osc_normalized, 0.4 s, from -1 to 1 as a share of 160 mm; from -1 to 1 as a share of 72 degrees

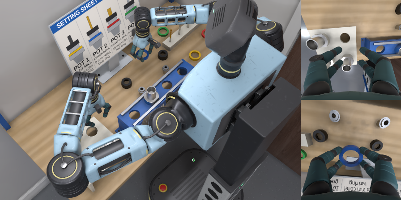R 517 -78 122, 1 1 -100, -22 98 1, 38, tips 19 -27 131, 19 27 131, -19 29 131, -19 -27 130. L 350 296 226, 1 -2 -100, 0 -100 2, 40, tips 19 28 131, 19 -28 131, -19 -28 131, -19 28 131. Base. Camera -214 542 1301, 38 -35 -86, -67 -74 0

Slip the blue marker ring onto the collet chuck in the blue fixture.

[-0.424, 0.273, 0.289, 0.000, 0.000, 0.000, 0.60, 0.000, 0.000, 0.000, 0.000, 0.000, 0.000, 0.000, 0.000, 0.000, 0.000, 0.000, 0.000, 0.050, 0.497, -0.069, 0.000, 0.000, 0.000, 0.28, 0.000, 0.000, 0.000, 0.000, 0.000, 0.000, 0.000, 0.000, 0.000, 0.000, 0.000, 0.000, 0.000, 0.000, 0.000]
